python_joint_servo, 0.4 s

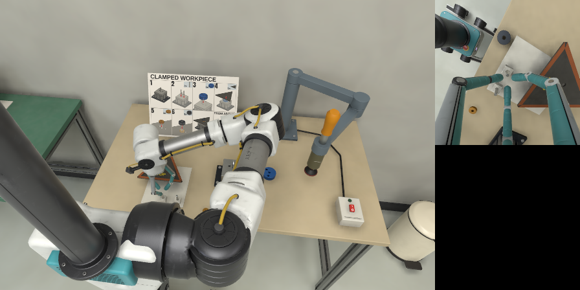R joints 84 17 -109 121 74 -76 107, 391 69 81, 0 0 -100, 100 0 0, 19, tips 0 -16 200, 14 8 200, -14 8 200. Torso joints 483. Base. Camera -166 -232 1016, 65 9 -75, 13 -99 -1
arm.servo_j([1.464, 0.290, -1.905, 2.104, 1.286, -1.321, 1.871])
arm.gripper.move(0.019)
arm.move_thumb(0.000, -0.016, 0.200)
arm.move_index(0.014, 0.008, 0.200)
arm.move_middle(-0.014, 0.008, 0.200)
torso.move(0.483)
base.move(0.000, 0.000, 0.000)

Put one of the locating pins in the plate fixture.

arm.servo_j([1.453, 0.285, -1.914, 2.097, 1.271, -1.315, 1.873])
arm.move_thumb(0.000, -0.017, 0.200)
